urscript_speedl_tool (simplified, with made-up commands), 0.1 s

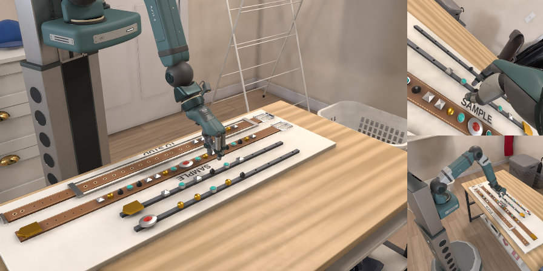R 30 597 1015, 6 100 4, 63 -1 -78, 12, tips 15 28 125, 16 66 125, 7 43 74. Base. Camera 1382, 0 47 88, 100 0 0

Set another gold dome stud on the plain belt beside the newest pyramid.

speedl(in_tool([-0.058, 0.192, -0.001, -0.02, -0.15, -0.04]), a=5)
rq_move(223)
set_thumb([0.000, 0.000, 0.000])
set_index([0.000, 0.000, 0.000])
set_middle([0.000, 0.000, 0.000])
set_base([0.000, 0.000, 0.00])
